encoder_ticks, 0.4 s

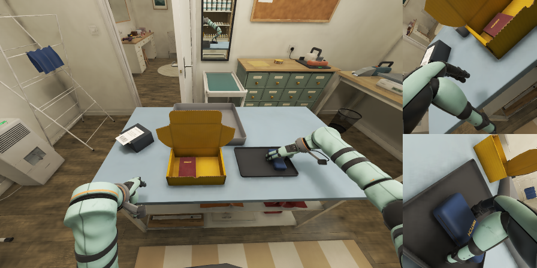R joints 36 62 -20 68 128 -87 -71, 534 -416 22, 25 -2 -97, 9 100 0, 76, tips 12 -5 104, 17 83 105, 4 85 105. L joints 14 -1 -9 144 59 -156 75, 369 173 85, -7 0 -100, -100 0 7, 81, tips 13 10 103, 18 -89 104, 3 -90 105. Torso joints 219. Base. Head -5 34. Camera 162 -10 553, 73 -7 -68, -9 -100 1
2460,2749,1815,2819,3502,1059,1243,76,12,-5,104,17,83,105,4,85,105,2208,2040,1941,3687,2718,271,2901,81,13,10,103,18,-89,104,3,-90,105,219,0,0,2048,1990,2431

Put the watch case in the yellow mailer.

2458,2746,1814,2817,3496,1064,1240,68,12,1,104,17,78,105,4,80,105,2208,2040,1941,3686,2718,271,2901,81,13,10,103,18,-89,104,3,-90,105,219,0,0,2048,1991,2433
